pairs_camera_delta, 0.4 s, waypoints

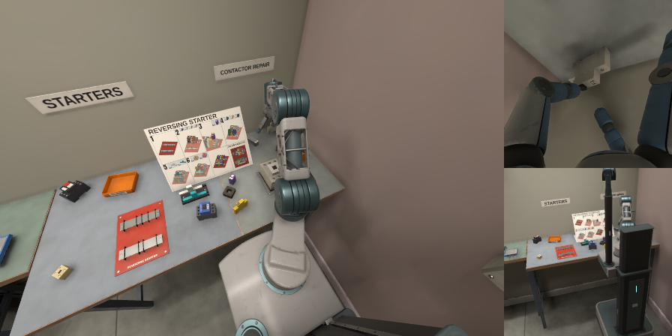R 126 -300 998, 13 12 98, -70 -69 17, 37, tips 0 -28 157, 124 0 138, 0 27 157, -124 0 138. Base. Camera 696, 0 -63 -78

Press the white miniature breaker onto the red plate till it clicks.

position x=+1 y=+8 z=+9 rotation rx=+0.1 ry=+0.3 rz=+0.4 grip=+1 thumb thumb_x=+0 thumb_y=+0 thumb_z=+0 index index_x=+0 index_y=+0 index_z=+0 middle middle_x=+0 middle_y=+0 middle_z=+0 ring ring_x=+0 ring_y=+0 ring_z=+0 | base forward=+0 left=+0 turn_left=+0.0
